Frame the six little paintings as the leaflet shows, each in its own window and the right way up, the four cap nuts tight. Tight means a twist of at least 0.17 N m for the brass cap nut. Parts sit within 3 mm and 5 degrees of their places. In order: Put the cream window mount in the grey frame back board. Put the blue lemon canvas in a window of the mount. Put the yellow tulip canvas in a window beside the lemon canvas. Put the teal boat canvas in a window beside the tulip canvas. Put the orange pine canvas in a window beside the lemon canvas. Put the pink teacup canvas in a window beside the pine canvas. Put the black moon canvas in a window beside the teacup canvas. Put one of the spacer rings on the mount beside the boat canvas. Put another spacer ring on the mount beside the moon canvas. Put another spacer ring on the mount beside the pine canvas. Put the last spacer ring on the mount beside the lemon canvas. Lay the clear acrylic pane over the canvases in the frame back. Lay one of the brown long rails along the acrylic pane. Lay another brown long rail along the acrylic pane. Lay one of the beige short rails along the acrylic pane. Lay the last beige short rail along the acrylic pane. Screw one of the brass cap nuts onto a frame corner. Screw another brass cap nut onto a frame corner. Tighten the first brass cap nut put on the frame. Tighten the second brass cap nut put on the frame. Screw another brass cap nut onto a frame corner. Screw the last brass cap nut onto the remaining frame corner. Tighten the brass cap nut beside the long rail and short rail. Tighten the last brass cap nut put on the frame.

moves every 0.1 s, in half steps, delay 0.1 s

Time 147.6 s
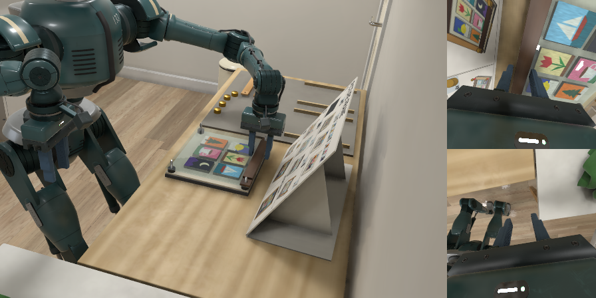C530 R427635447502600502476503403040e354598433 L536668530500600501405500530032e519615603

hold
hold
L501470502
L503444510
L508444539
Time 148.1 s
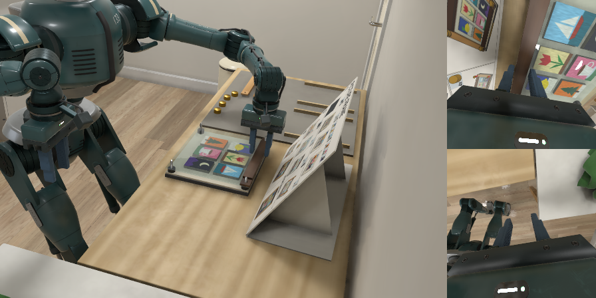C530 R427635447502600502476503403040e354598433 L536664531500600500405500530031e519615603

L513464571500500500506
L519480594e492482585
L520494606
L519500611
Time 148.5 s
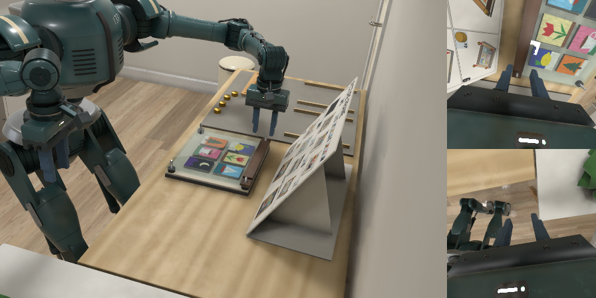C530 R427635447502600502476503403040e354598433 L539657547500600500405500530037e519610616

L521500610
L521500608
L521502610
L521500610502498499500
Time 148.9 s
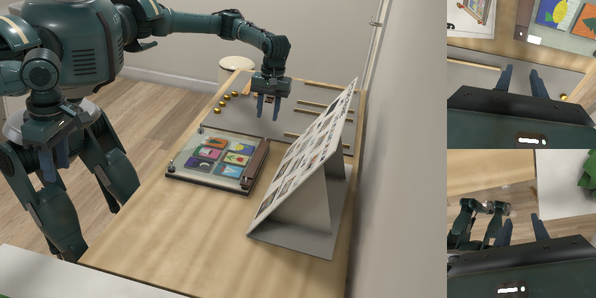C530 R427635447502600502476503403040e354598433 L543657571500600500405500530037e513608636

L521500610
L519500611
L521500610
L521500610
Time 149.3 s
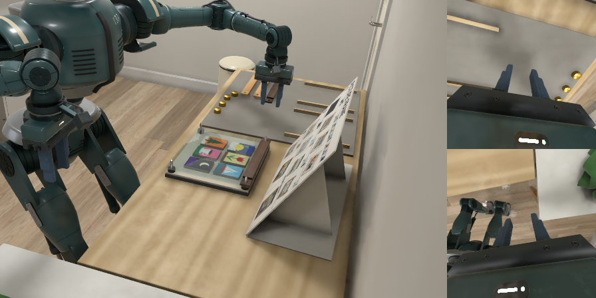C530 R427635447502600502476503403040e354598433 L548657595500600501404500529037e503605651

L522500612
L520500613
L521500610
L521500608
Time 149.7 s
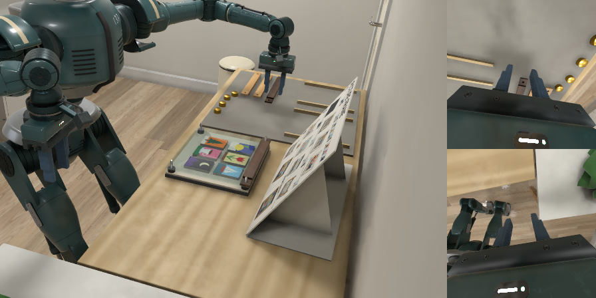C530 R427635447502600502476503403040e354598433 L553657622500600500404500529037e491600663

L521500610
L522500612
L519500611
L519500611
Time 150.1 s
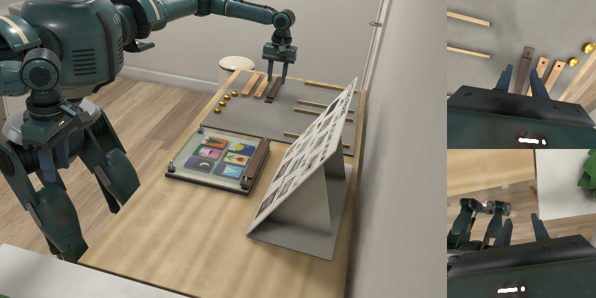C530 R427635447502600502476503403040e354598433 L557657643500600500404500529037e487598666

L521502608
L520514596
L516530581
L509544547
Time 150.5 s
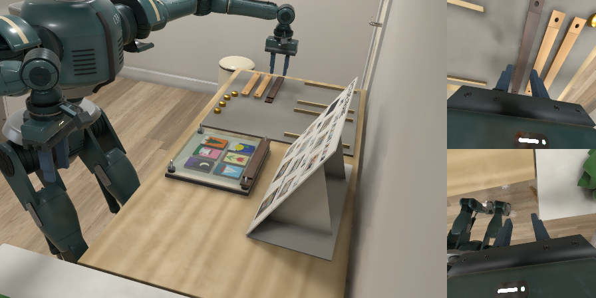C530 R427635447502600502476503403040e354598433 L561659665500600500404500529037e486598667

L503548518
L501534502
hold
L500500500500498500500
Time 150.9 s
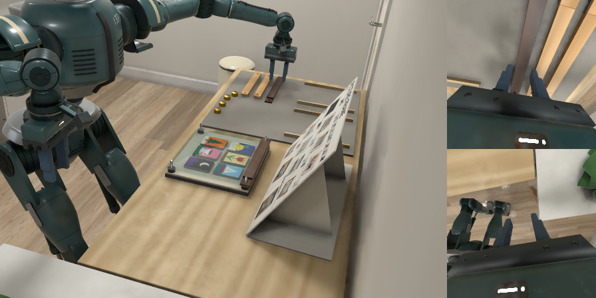C530 R427635447502600502476503403040e354598433 L562667669500600500404500529037e488600665

hold
hold
hold
L501514498
L501528498
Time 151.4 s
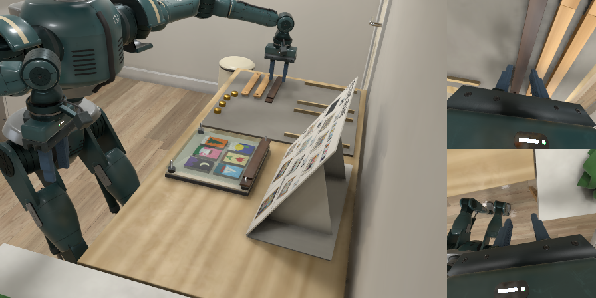C530 R427635447502600502476503403040e354598433 L562666669500600500404500528037e488600665

L500530500
L500522500
L499512498
L499508498
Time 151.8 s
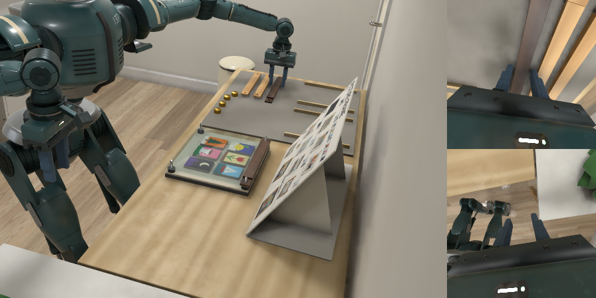C530 R427635447502600502476503403040e354598433 L562672669500600500404500528037e489601665

hold
hold
L501500502500500500463
hold
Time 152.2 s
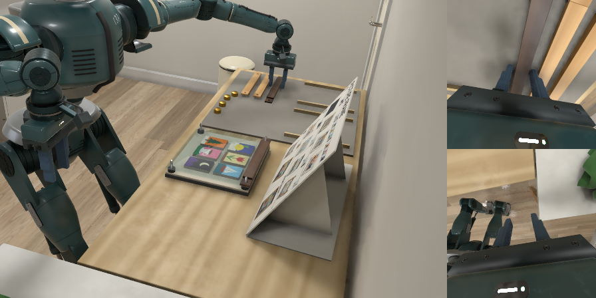C530 R427635447502600502476503403040e354598433 L562673669500600500404500528037e489601665

L500500500
hold
hold
hold
L500470500
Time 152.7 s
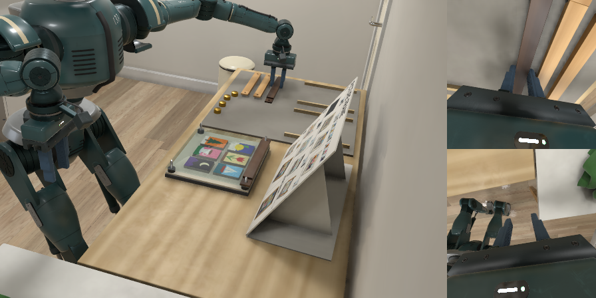C530 R427635447502600502476503403040e354598433 L562673669500600500404500528025e489601665

L499440498
L494420491
L488422478
L472446451
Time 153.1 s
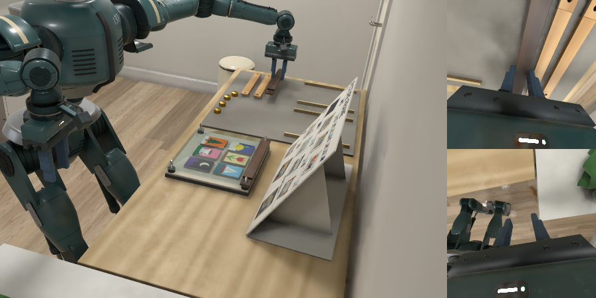C530 R427635447502600502476503403040e354598433 L562662668500600501404500528025e487599666

L457476425
L449494410
L447500404
L447502404
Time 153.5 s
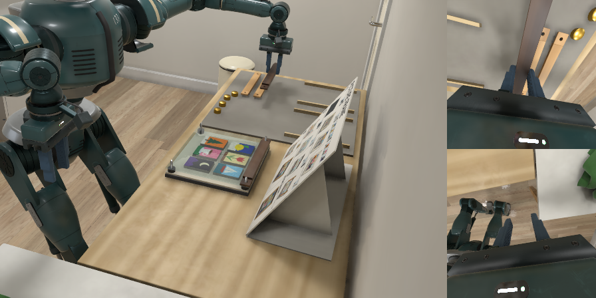C530 R427635447502600502476503403040e354598433 L552655651500600501404500529025e479594671

L447500404
L447500404
L447502402
L447502402
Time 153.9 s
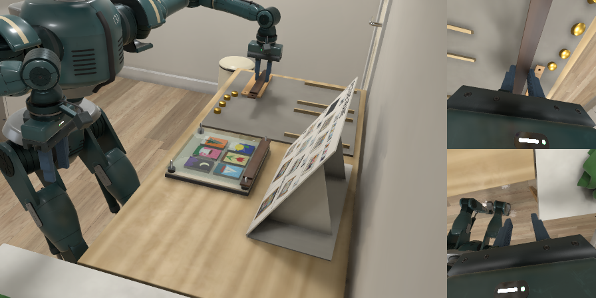C530 R427635447502600502476503403040e354598433 L542655634501600501404500528025e478593671

L447502404
L445502405
L445502403
L447500404
